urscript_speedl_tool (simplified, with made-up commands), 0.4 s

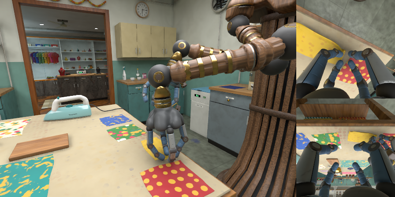R 32 187 707, -44 86 -24, -20 -36 -91, 77, tips 0 -48 178, 49 0 179, 0 48 179, -48 0 179. L 68 329 512, 11 99 -7, 98 -9 16, 29, tips 0 25 179, 24 0 178, 0 -24 179, -24 0 178. Camera 1211, 0 23 97, 100 2 0

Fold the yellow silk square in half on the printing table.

right: speedl(in_tool([0.000, 0.000, 0.000, 0.00, 0.00, 0.00]), a=5)
right: rq_move(154)
right: set_thumb([0.000, 0.000, 0.000])
right: set_index([0.000, 0.000, 0.000])
right: set_middle([0.000, 0.000, 0.000])
right: set_ring([0.000, 0.000, 0.000])
left: speedl(in_tool([0.000, 0.004, -0.001, 0.00, 0.00, 0.00]), a=5)
left: rq_move(217)
left: set_thumb([0.000, 0.000, 0.000])
left: set_index([0.000, 0.000, 0.000])
left: set_middle([0.000, 0.000, 0.000])
left: set_ring([0.000, 0.000, 0.000])
